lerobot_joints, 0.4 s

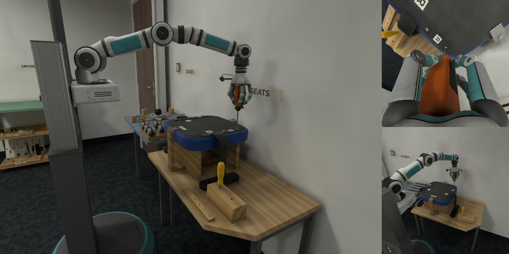R joints 20 64 42 -2 75 -10, 746 -263 410, -3 -4 -100, 99 -16 -2, 40, tips 0 -28 145, 23 -1 143, 3 23 143, -27 18 145, -27 -13 146. Torso joints 830. Base. Camera -3 -1123 608, 45 84 -30, 88 -47 1
{"j1.pos": 20.2, "j2.pos": 64.2, "j3.pos": 41.5, "j4.pos": -2.5, "j5.pos": 74.8, "j6.pos": -10.2, "grip.pos": 25, "thumb_x.pos": 0.0, "thumb_y.pos": -28.2, "thumb_z.pos": 145.3, "index_x.pos": 23.1, "index_y.pos": -0.7, "index_z.pos": 143.4, "middle_x.pos": 2.6, "middle_y.pos": 23.5, "middle_z.pos": 143.4, "ring_x.pos": -27.1, "ring_y.pos": 17.7, "ring_z.pos": 145.4, "little_x.pos": -26.9, "little_y.pos": -13.2, "little_z.pos": 146.1, "t1.pos": 830.0, "forward.pos": 0.0, "left.pos": 0.0, "turn_left.pos": 0.0}

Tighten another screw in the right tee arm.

{"j1.pos": 20.4, "j2.pos": 65.0, "j3.pos": 41.0, "j4.pos": -2.5, "j5.pos": 74.6, "j6.pos": -10.4, "grip.pos": 16, "thumb_x.pos": 1.0, "thumb_y.pos": 1.3, "thumb_z.pos": 127.4, "index_x.pos": -9.9, "index_y.pos": 8.2, "index_z.pos": 118.5, "middle_x.pos": -12.1, "middle_y.pos": -10.5, "middle_z.pos": 116.4, "ring_x.pos": 3.1, "ring_y.pos": -12.5, "ring_z.pos": 116.5, "little_x.pos": 14.1, "little_y.pos": -0.1, "little_z.pos": 116.1, "t1.pos": 830.2, "forward.pos": 0.0, "left.pos": -0.2, "turn_left.pos": 0.0}
